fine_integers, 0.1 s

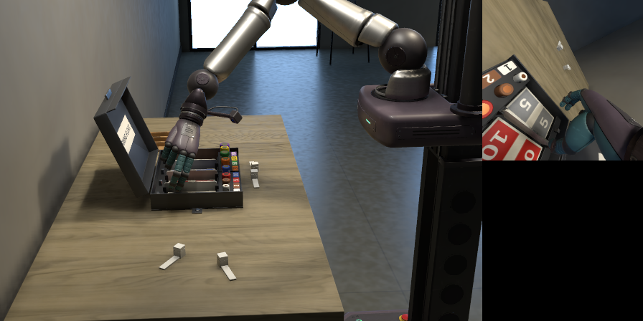R 618 110 67, 39 -1 -92, 2 100 0, 67, tips 15 6 124, 24 88 126, 7 87 125, -10 40 64, -22 40 57. Base. Camera 529 1523 671, -4 -93 -37, -100 5 -1
61844,10980,6720,269,27387,-86,6695,1518,554,12417,2363,8753,12552,661,8746,12522,-973,3954,6356,-2170,4027,5747,0,0,0

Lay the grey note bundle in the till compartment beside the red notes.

61840,11020,7345,276,27391,-82,6617,1521,624,12422,2367,8726,12553,672,8804,12522,-972,3948,6516,-2144,3971,5850,-16,10,-1
